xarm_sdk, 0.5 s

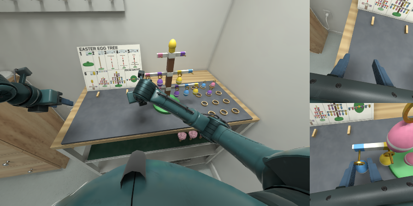R 524 15 979, 67 15 -73, 21 -98 0, 29. L 479 339 1026, 57 0 -82, -1 -100 0, 56. Base. Camera 111 -12 1340, 71 -10 -70, -14 -99 0
right.set_servo_cartesian([523.9, 14.5, 978.9, -179.6, -43.0, 12.0])
right.set_gripper_position(224)
left.set_servo_cartesian([478.7, 338.7, 1026.1, -179.9, -34.5, -0.5])
left.set_gripper_position(433)
base.move(0.0, 0.0, 0.0)

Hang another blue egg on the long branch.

right.set_servo_cartesian([542.0, 14.7, 971.4, -179.6, -43.2, 12.1])
right.set_gripper_position(342)
left.set_servo_cartesian([478.5, 338.7, 1026.2, -179.9, -34.5, -0.5])
